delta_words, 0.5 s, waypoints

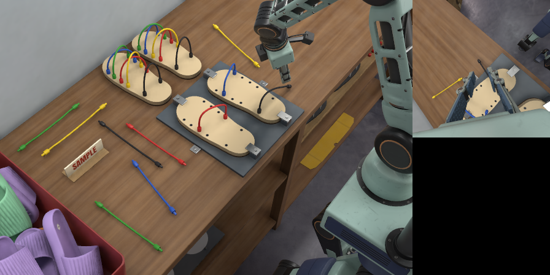R 218 1058 1020, 24 92 31, 30 24 -92, 36. Base. Camera 1191, 0 80 60, 100 0 0

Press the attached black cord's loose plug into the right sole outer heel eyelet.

R right 30 down 27 away 35 tipnear 10 ccw 35 tipright 10 B500500500
